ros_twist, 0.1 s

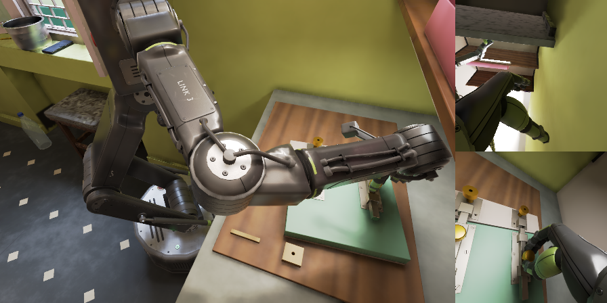R 435 -526 881, -2 0 -100, 91 42 -2, 17, tips 15 31 124, 24 63 125, 6 64 125, -10 40 61, -21 40 55. L 227 188 798, 62 28 73, -45 89 3, 96, tips 15 12 123, 21 -106 124, 4 -106 125, -13 -107 122, -28 -104 102. Base. Camera -2 -711 1344, 24 65 -72, 92 -38 -3

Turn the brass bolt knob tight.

right_twist: {linear: {x: -0.004, y: 0.017, z: 0.001}, angular: {x: 0.08, y: 0.07, z: -1.38}}
right_gripper: {position: 0.003}
right_thumb: {thumb_x: 0.000, thumb_y: -0.013, thumb_z: 0.001}
right_index: {index_x: 0.008, index_y: 0.021, index_z: 0.008}
right_middle: {middle_x: 0.000, middle_y: 0.000, middle_z: 0.000}
right_ring: {ring_x: 0.000, ring_y: 0.000, ring_z: 0.000}
right_little: {little_x: -0.003, little_y: 0.010, little_z: -0.006}
left_twist: {linear: {x: -0.001, y: 0.003, z: 0.000}, angular: {x: 0.00, y: 0.00, z: 0.00}}
left_gripper: {position: 0.096}
left_thumb: {thumb_x: 0.000, thumb_y: 0.000, thumb_z: 0.000}
left_index: {index_x: 0.000, index_y: 0.000, index_z: 0.000}
left_middle: {middle_x: 0.000, middle_y: 0.000, middle_z: 0.000}
left_ring: {ring_x: 0.000, ring_y: 0.000, ring_z: 0.000}
left_little: {little_x: 0.000, little_y: 0.000, little_z: 0.000}
cmd_vel: {linear: {x: 0.000, y: 0.000}, angular: {z: 0.00}}
